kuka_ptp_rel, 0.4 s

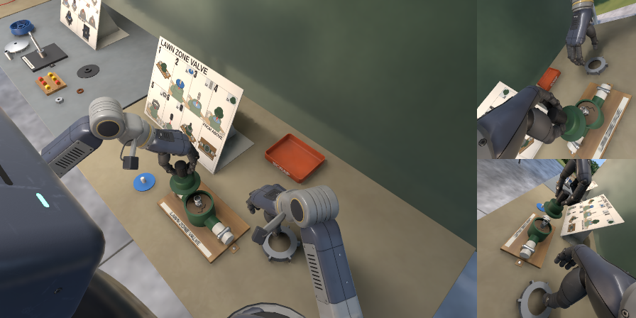R joints 52 36 -70 115 54 -87 -19, 403 -91 131, 0 0 -100, 50 87 0, 66, tips 15 6 125, 21 86 126, 4 86 125, -13 87 122, -27 82 110. L joints 61 58 -72 117 69 -81 -4, 426 147 190, 1 0 -100, -65 76 0, 22, tips 15 -27 124, 24 -65 125, 6 -63 125, -10 -42 56, -22 -42 51. Torso joints 644. Base. Camera 57 -209 831, 56 28 -78, 41 -91 -4

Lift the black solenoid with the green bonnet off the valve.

R: PTP_REL {A1 -23.09, A2 4.99, A3 2.82, A4 -3.13, A5 -10.81, A6 2.49, A7 21.96}
R: GRIP(38.1)
R: SET_thumb({thumb_x -0.1, thumb_y 12.2, thumb_z 0.1})
R: SET_index({index_x -0.1, index_y -9.1, index_z 0.0})
R: SET_middle({middle_x 0.0, middle_y -8.8, middle_z 0.1})
R: SET_ring({ring_x 0.0, ring_y -8.8, ring_z -0.1})
R: SET_little({little_x 0.0, little_y -2.9, little_z 0.4})
L: PTP_REL {A1 7.35, A2 1.33, A3 3.56, A4 -12.23, A5 8.67, A6 -0.68, A7 -18.85}
L: GRIP(6.8)
